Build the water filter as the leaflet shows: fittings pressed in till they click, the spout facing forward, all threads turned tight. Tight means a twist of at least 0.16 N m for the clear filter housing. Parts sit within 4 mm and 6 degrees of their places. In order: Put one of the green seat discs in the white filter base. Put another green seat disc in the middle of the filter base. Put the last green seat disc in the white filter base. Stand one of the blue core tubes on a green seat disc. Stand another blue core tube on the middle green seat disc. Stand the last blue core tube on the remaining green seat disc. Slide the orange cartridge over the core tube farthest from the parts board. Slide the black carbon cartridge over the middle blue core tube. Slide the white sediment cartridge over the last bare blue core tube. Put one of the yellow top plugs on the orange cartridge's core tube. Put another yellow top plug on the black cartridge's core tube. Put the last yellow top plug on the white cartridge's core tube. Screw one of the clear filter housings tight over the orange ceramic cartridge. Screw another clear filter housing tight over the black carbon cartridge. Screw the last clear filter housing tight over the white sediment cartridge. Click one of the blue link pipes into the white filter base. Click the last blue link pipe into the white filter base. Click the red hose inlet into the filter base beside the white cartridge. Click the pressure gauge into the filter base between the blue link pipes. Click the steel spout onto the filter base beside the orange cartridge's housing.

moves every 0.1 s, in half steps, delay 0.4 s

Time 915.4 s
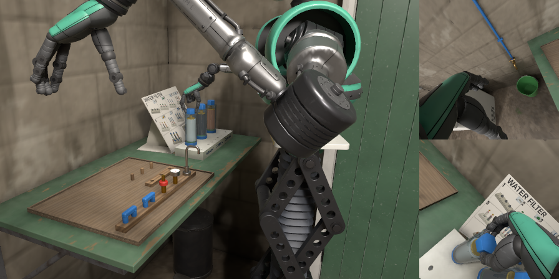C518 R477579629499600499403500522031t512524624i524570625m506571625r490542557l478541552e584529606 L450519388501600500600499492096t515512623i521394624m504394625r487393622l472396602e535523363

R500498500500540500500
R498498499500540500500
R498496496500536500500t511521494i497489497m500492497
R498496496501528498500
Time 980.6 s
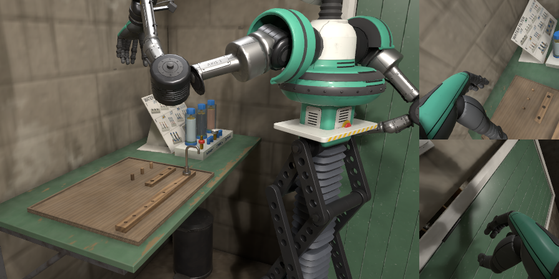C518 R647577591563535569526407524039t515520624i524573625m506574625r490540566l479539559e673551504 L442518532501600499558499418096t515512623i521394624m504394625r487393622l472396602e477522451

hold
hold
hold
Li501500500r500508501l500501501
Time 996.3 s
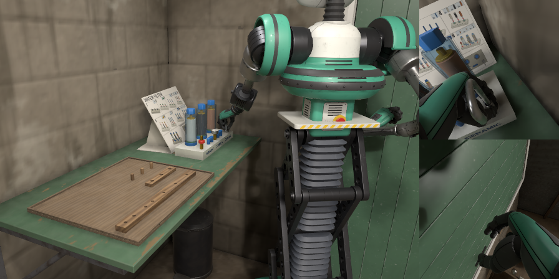C518 R690577575588536530535407509039t515520624i524573625m506574625r490540566l479539559e671551488 L526617687505595531591509460008t515464624i523444624m505440624r490457556l478458551e535555580

L501500498
L501496498
L501494498
Lt501488496i500504498m500507498
L500494500t501487496i499505498
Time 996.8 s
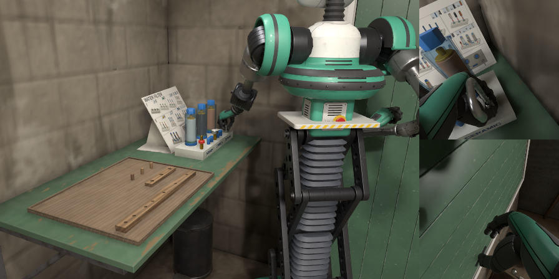C518 R689577576588536530535407509039t515520624i524573625m506574625r490540566l479539559e671552488 L526617687505595530591508460008t515464624i523443625m506439624r490457556l478458551e535555580

Lt501485495i499506498m500509497
Lm500508497
Lt501493498i500503499m500504499
L500498500t500501500i500499500m500499500
hold
L501498498t500501500i500498500m500498500
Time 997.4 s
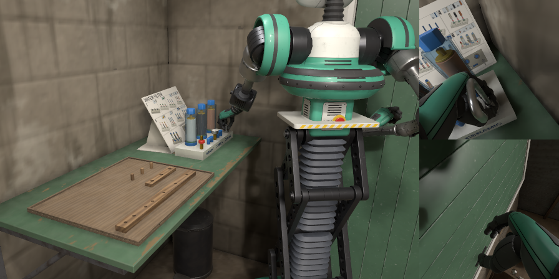C518 R689577576588536530535407509039t515520624i524573625m506574625r490540566l479539559e671551488 L526617687505595530591508460009t515465624i524443625m505439625r490457556l478458551e535555579

L500492488502496504500t500502500i500497500m500498500
L498482471505492507500t500504500i500496500m500496500
L498472460505492507500t500507500i500493500m500495500r500502504l500502504
L499464455504496505500i499496499m501497500r500501503l500501503e468528456
L503458460501500498500r500502507l501502506e463520460
L505458464498506492500i500499500r500501504e466516464
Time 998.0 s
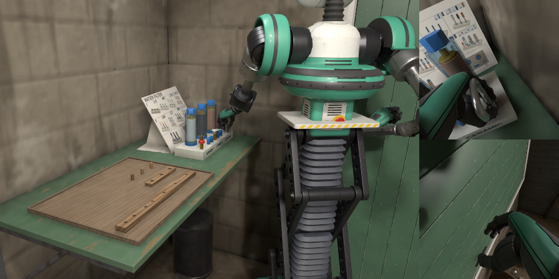C518 R689577576588536530535407509039t515520624i524573625m506574625r490540566l479539559e671551488 L526614685502595532592511463017t515468624i524436626m505436625r490457556l478458551e534558577

L507454469496508491500r500500504l500500503e473514470
L506448474497506494500t500502500i500500501m500499500r500500502l500500502e479508476
L511432474t500507500i500493500m500493500r500500502l500500502e483504485
L513414473t500513500i500488500m500487500e486500492
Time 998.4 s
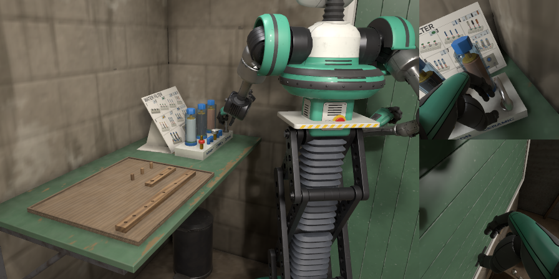C518 R689577576588536530535407509039t515520624i524573625m506574625r490540566l479539559e671552488 L526606677502594534592511463026t515473624i524432625m506433625r490459562l479461557e527563568

L514408471t500513500i500487500m500487500r500500502e489496498
L513408473r500501501
L512424479r500501501
L508446486
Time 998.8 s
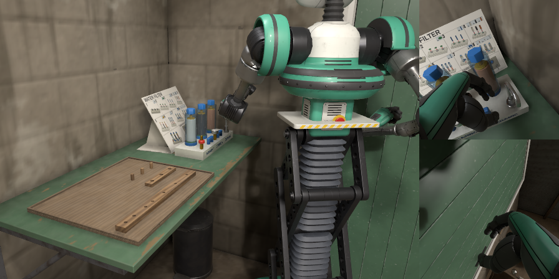C518 R689577576588536530535407509039t515520624i524573625m506574625r490540566l479539559e671552488 L528592671506594533591508460038t515479624i524427625m506426626r490459565l478461559e523564564

L504470493
hold
L500498500
hold
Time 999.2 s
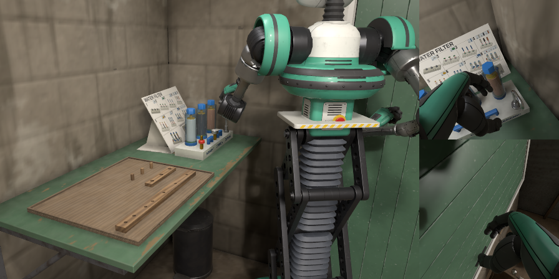C518 R689577576588536530535407509039t515520624i524573625m506574625r490540566l479539559e671551488 L531577666506594532591508460055t515488624i524418626m506418626r490460566l478461559e522563565

hold
hold
hold
hold
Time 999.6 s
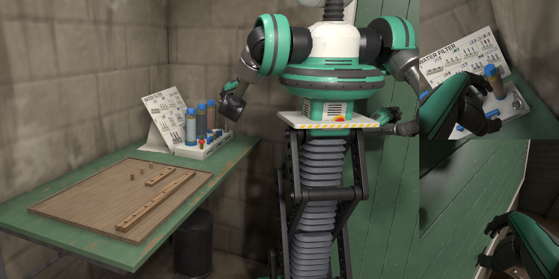C518 R689577576588536530535407509039t515520624i524573625m506574625r490540566l479539559e671551488 L531575666506595532591508460055t515488624i524418626m506418626r490460566l478461559e522563566

hold
hold
hold
hold
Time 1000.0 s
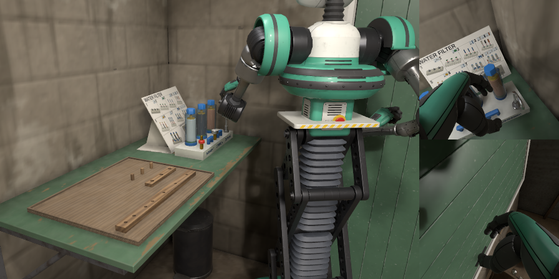C518 R689577576588536530535407509039t515520624i524573625m506574625r490540566l479539559e671551488 L531575666506595532591508460055t515488624i524418626m506418626r490460566l478461559e522563566

hold
hold
hold
hold
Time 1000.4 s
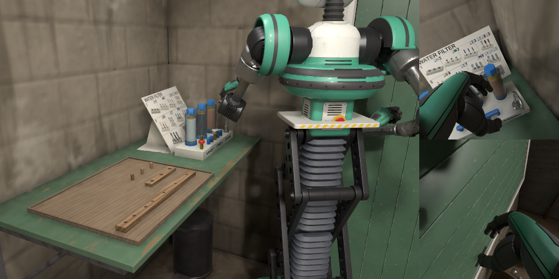C518 R689577576588536530535407509039t515520624i524573625m506574625r490540566l479539559e671551488 L531575666506595532591508460055t515488624i524418626m506418626r490460566l478461559e522563566

done
